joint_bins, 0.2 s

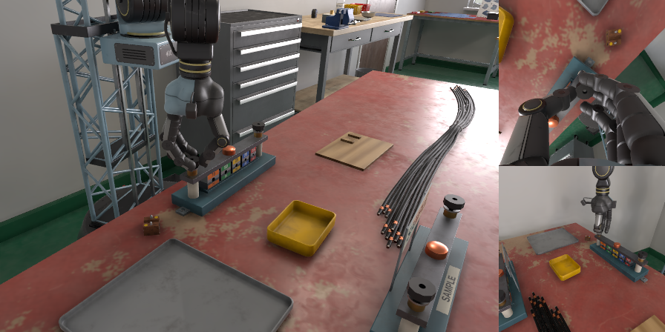R joints 31 39 -22 109 18 37 97, 469 -470 118, -5 -1 -100, -94 -34 5, 24, tips 0 -20 174, 30 4 171, 0 27 179, -30 8 173. Torso joints 490. Camera 811 -1107 477, -29 84 -47, 94 34 3

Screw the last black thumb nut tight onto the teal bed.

116 133 110 126 149 136 189 16 128 121 132 128 127 128 128 134 130 128 128 128 129
